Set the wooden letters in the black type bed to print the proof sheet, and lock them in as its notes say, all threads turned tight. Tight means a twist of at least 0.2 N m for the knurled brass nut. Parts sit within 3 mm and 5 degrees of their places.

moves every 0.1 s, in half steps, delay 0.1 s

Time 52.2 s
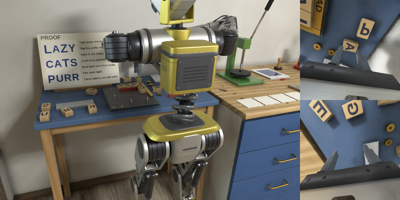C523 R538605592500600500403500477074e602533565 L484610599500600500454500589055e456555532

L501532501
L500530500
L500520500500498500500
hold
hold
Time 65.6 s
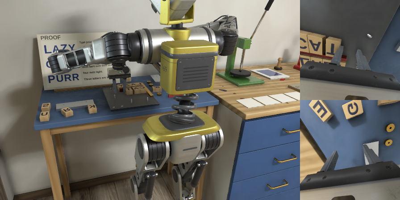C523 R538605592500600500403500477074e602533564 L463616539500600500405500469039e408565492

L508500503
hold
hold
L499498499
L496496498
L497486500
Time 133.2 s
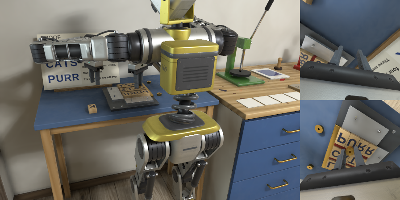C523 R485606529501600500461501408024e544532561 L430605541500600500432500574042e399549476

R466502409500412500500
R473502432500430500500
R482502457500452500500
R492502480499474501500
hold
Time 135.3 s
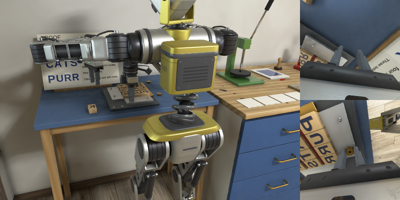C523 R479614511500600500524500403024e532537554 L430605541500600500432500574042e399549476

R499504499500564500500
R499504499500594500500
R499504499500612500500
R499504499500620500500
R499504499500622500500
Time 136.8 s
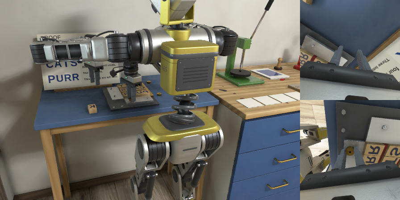C523 R479614511501600500460500592024e532534553 L430605541500600500432500574042e399549476

R497502500501624501500
R497502500501624501500
R497502500501622501500
R497502500503622500500
R497502500503622500500
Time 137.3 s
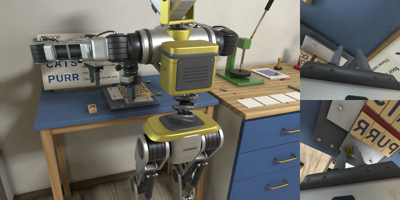C523 R479614510500600500565500576024e531532553 L430605541500600500432500574042e399549476

R497502500500624500500
R497502500500624500500
R497502500501616501500
R497502500501578501500
R497502500500538500500
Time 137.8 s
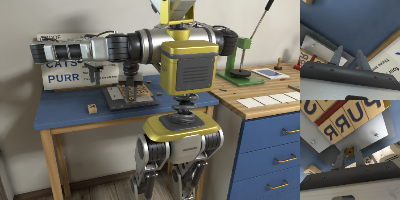C523 R479614510500600500598500479024e531530552 L430605541500600500432500574042e399549476

R499502501500514500500
hold
R499502501500502500500
hold
R500500500500500500500
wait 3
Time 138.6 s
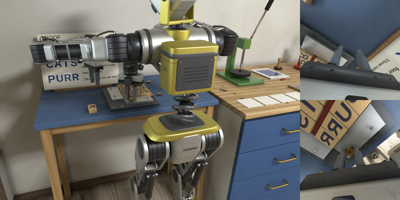C523 R479614510500600500595500470024e531530552 L430605541500600500432500574042e399549476

R500500500500498500510
R499502499500488500500
R499502499500452500500
R500500500500414500500
R500500500500394500500
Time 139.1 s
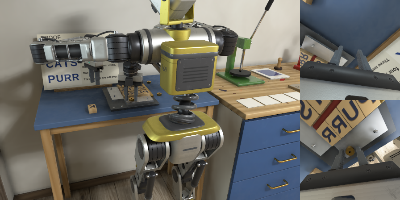C523 R479614510500600500600500503034e531531552 L430605541500600500432500574042e399549476

R500500500500388500500
R500500500500386500500
R501500501500386500500
R501500501500386500500
R500500500500386500500
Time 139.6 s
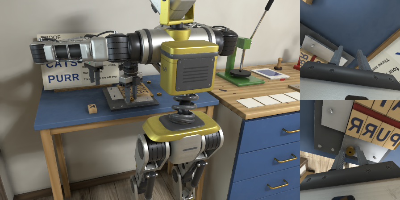C523 R479614511500600500548500588034e531533553 L430605541500600500432500574042e399549476

R499500499500386500500
R500500500500386500500
R500500500500386500500
R500500500499386499500
R500500500499386499500
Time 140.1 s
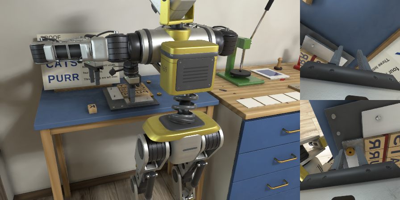C523 R479614510500600500447500585034e532535553 L430605541500600500432500574042e399549476

R500500500500386500500
R500500500500386500500
R500500500500386500500
R500500500500386500500
R500500500500386500500
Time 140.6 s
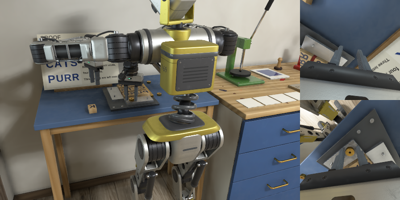C523 R479614510500600500400500496034e532536554 L430605541500600500432500574042e399549476

R500500500499386499500
R500500500499386499500
R500500500500386500500
R500498500500386500500
R500498500500386500500
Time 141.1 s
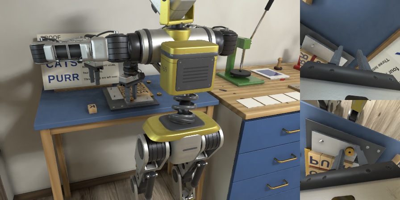C523 R479614510500600500454500411034e532537554 L430605541500600500432500574042e399549476

R500500500500386500500
R500500500500386500500
R500500500500394500500
R500500500500434500500
R500500500500476500500
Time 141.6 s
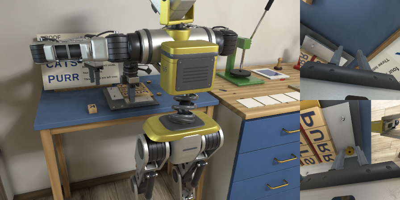C523 R479614510500600500542500409034e533538554 L430605541500600500432500574042e399549476

hold
hold
R500500500500504500484
R500500500500512500500
R501500499500538500500
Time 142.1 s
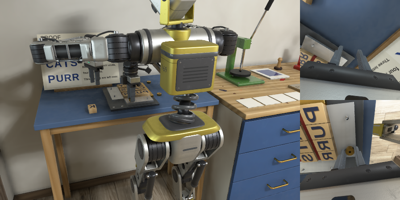C523 R479614511500600500541500409025e533538554 L430605542500600500432500574042e399549476

R501500499500570500500e499492499
R501500499500596500500
R501500499500614500490
R501500499500620500500
R501500499500622500500
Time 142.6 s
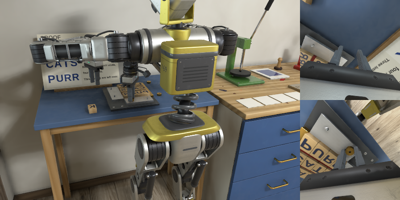C523 R479614511500600500456500410024e532537554 L430605542500600500432500574042e399549476

R501500499500622500500
R500500497500622500500
R500500497500622500500
R500500497500622500500
R500500497500622500500e497490497
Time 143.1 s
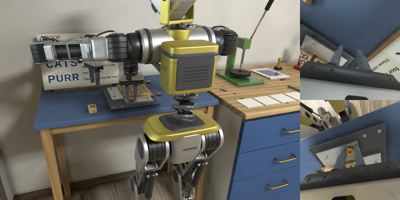C523 R479614511500600500400500501024e532537554 L430605542500600500432500574042e399549476

R500500497500622500500
R500500497500622500500
R500500497500622500500
R500500497500622500500
R499500499500622500500
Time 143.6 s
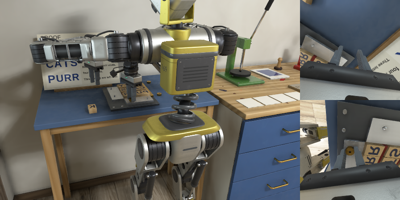C523 R480614511500600500458500591024e532535554 L430605542500600500432500574042e399549476

R499500499500620500500
R499500499500620500500
R499500499500622500500e495490494
R499500499500622500500
R499500499500622500500
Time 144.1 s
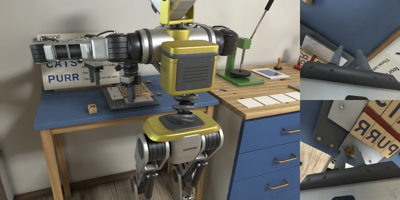C523 R479614510500600500563500577024e532533553 L430605541500600500432500574042e399549476

R499500499500622500500
R500500500500622500500
R500500500501620499500
R500500500501618499500
R500498500500608500500
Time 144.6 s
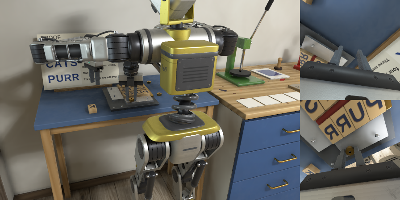C523 R479614510500600500597500478024e531531552 L430605541500600500432500574042e399549476

R500498500500566500500
R500498500500524500500
hold
hold
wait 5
R500496500500498500510
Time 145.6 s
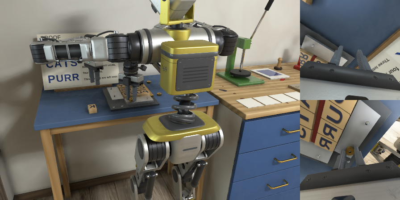C523 R479614510500600500587500450024e531530552 L430605541500600500432500574042e399549476

R500496500500488500500
R500498500500452500500
R501500499500414500500
R500500500500394500500
R500500500500388500500
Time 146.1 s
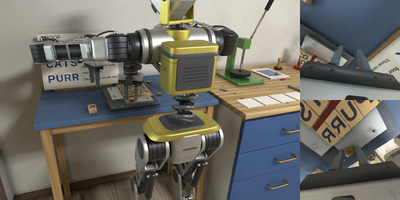C523 R479614510500600500600500502034e531531552 L430605541500600500432500574042e399549476

R500502500500386500500
R500502500500386500500
R500500500500386500500
R500500500500388500500
R500500500500388500500
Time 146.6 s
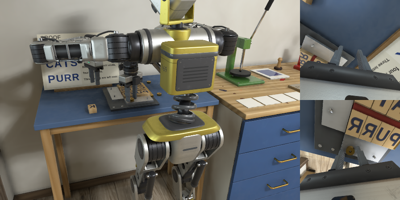C523 R479614510500600500548500588034e532534553 L430605541500600500432500574042e399549476

R500500500500386500500
R500500500500386500500
R500500500500386500500
R500500500500386500500
R500500500500386500500
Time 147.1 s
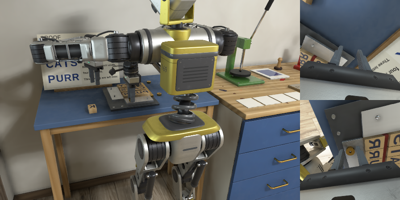C523 R479614510500600500448500585034e532535554 L430605541500600500432500574042e399549476

R500500500500386500500
R500500500500386500500
R500502500500386500500
R500502500499386499500
R500500500499388499500
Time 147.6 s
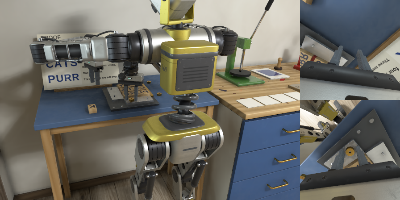C523 R479614510500600500400500497034e532537554 L430605541500600500432500574042e399549476

R500500500500388500500
R500500500500386500500
R500500500500386500500
R500500500500386500500
R500500500500386500500
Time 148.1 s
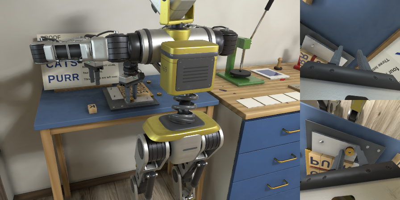C523 R479614510500600500453500412034e532538554 L430605541500600500432500574042e399549476

R500500500500386500500
R500500500500394500500
R500500500500434500500
R500500500500476500500
R500500500500496500500
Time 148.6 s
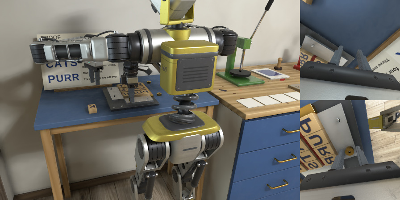C523 R479614510500600500523500403034e533538554 L430605541500600500432500574042e399549476

hold
R500500500500500500483
R500500500500504500500
R500500500500512500500
R500500500500538500500e499492499
R500500500500570500500
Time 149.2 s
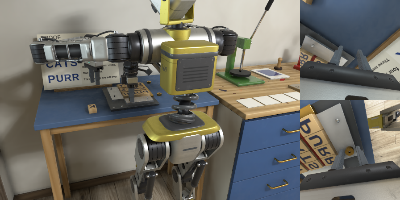C523 R479614511500600500510500401024e533537554 L430605542500600500432500574042e399549476

R500500497500598500500
R500500497500614500500
R500500497500620500500
R500500497500620500490
R500500497500620500500
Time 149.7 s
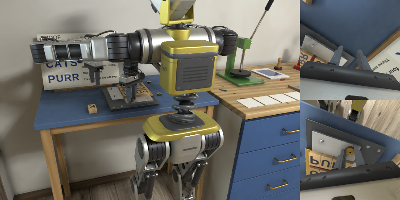C523 R479614511500600500421500439024e532537554 L430605542500600500432500574042e399549476

R500500497500622500500
R500500497500622500500
R500500497500622500500
R500500497500622500500e497492497
R500500497500622500500
